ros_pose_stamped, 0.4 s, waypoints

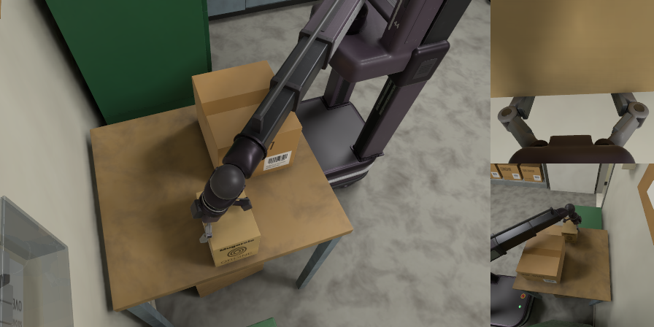R 723 550 122, 41 0 -91, 0 100 0, 70. Camera 737 892 935, -19 -50 -85, -95 32 2
pose: {position: {x: 0.7231, y: 0.5503, z: 0.1221}, orientation: {x: 0.000, y: 0.978, z: 0.001, w: 0.209}}
gripper: {position: 0.0698}

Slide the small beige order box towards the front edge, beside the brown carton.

pose: {position: {x: 0.6531, y: 0.5489, z: 0.1220}, orientation: {x: 0.000, y: 0.978, z: 0.001, w: 0.209}}
